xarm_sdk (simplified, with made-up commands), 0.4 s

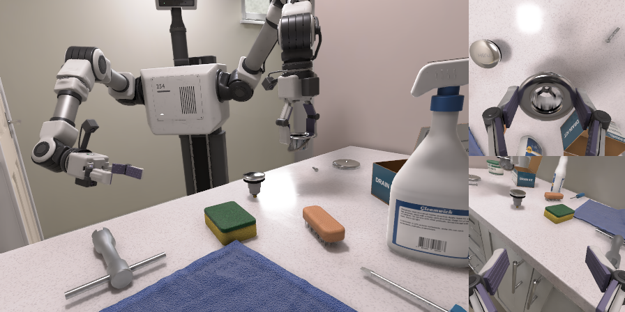R 669 105 71, 11 97 -19, 97 -6 25, 96. L 544 471 129, -1 2 -100, -72 69 2, 70. Camera 1187 478 262, -94 -23 -26, -22 97 -6
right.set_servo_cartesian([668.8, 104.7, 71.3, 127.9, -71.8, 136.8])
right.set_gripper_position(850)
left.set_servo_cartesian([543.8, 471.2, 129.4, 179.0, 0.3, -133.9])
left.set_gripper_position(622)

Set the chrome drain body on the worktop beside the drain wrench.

right.set_servo_cartesian([696.0, 104.3, 39.6, 125.1, -85.7, 129.6])
left.set_servo_cartesian([593.1, 385.0, 127.7, 179.9, 0.0, -125.0])
left.set_gripper_position(522)
